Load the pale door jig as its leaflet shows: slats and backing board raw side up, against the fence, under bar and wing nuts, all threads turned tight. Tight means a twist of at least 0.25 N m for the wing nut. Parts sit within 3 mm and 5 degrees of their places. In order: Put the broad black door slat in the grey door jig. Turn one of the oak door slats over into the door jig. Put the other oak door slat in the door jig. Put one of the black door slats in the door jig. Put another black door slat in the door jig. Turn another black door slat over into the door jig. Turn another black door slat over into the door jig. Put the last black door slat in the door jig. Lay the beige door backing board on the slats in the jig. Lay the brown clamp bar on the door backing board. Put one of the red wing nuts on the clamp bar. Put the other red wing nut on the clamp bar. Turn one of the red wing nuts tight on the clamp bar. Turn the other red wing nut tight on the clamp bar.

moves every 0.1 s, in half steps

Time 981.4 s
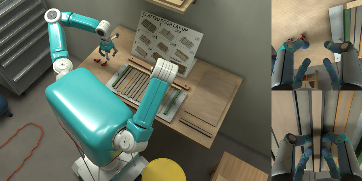C557 R525791436499600500520500402029t500479622i521500622m500522622r479500622e526679392 L454766495500600500600500497044t500529623i529500623m500471623r471500623e384711515

R504496502t500497500i503500500m500503500r497500500
R502494501t500496500i504500500m500503500r497500500
Rt500494500i506500500m500505500r494500500
R502494496t500494501i505500501
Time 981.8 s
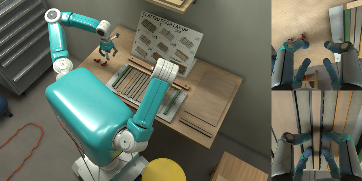C557 R525791436500600500520501402036t500475622i525500622m500525622r476500622e527679392 L454767495500600500600500497044t500529623i529500623m500471623r471500623e384711515

R507492494t500497501r496500501
R509492495t500499501m500502501
R506488496
R504472495500502500500i501500500
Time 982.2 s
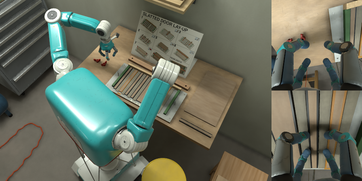C557 R527789435500600500520500402045t500471623i529500623m500529623r471500623e528678390 L454767495500600500600500497044t500529623i529500623m500471623r471500623e384711515

R506454492500506500500
R519444476500520500500e518470451
R538440457500536500500e541472428
R560448434500556500500e555478411
